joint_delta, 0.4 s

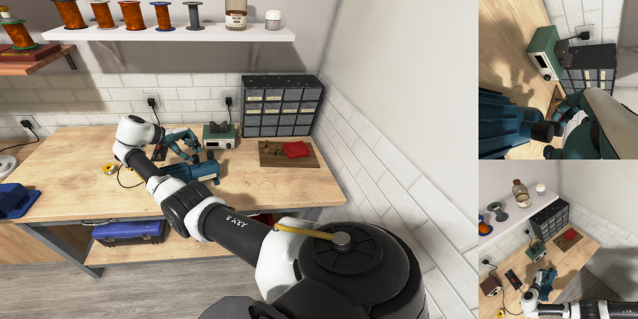R joints 57 -2 39 -55 -103 38, 561 -347 976, -58 -34 -74, 50 -87 1, 35, tips 15 22 124, 24 72 125, 6 72 125, -10 40 66, -22 39 60. Torso joints 358. Base. Head -46 42. Camera 66 -63 1465, 50 -53 -68, -72 -70 2

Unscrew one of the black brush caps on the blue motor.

R494499478505515523499t500500500i499500501m500500500r500500500l501500500 B500500500
